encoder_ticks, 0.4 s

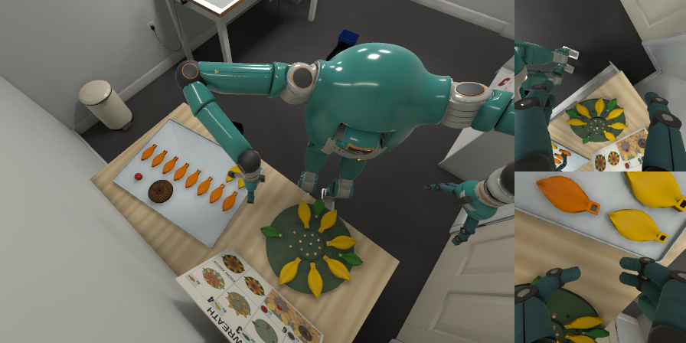R joints 87 100 -88 135 -96 65 51, 331 -331 844, 0 0 -100, -99 -10 0, 50, tips 0 -34 131, 12 33 132, -12 33 132. L joints 119 86 -75 128 -64 93 90, 359 223 1058, 0 1 -100, 93 36 0, 126, tips 0 75 145, 12 -74 147, -12 -74 147. Torso joints 439. Base. Camera 641 -198 1711, -40 -14 -90, -24 97 -5
3038,3180,1047,3587,953,2789,2628,50,0,-34,131,12,33,132,-12,33,132,3407,3027,1194,3500,1322,3105,3075,126,0,75,145,12,-74,147,-12,-74,147,439,0,0,2048

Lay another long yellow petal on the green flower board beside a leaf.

2966,3289,1052,3595,958,2735,3096,50,0,-35,131,12,32,131,-12,33,132,3407,3027,1195,3500,1322,3105,3075,126,0,75,145,12,-74,147,-12,-74,147,439,0,0,2048
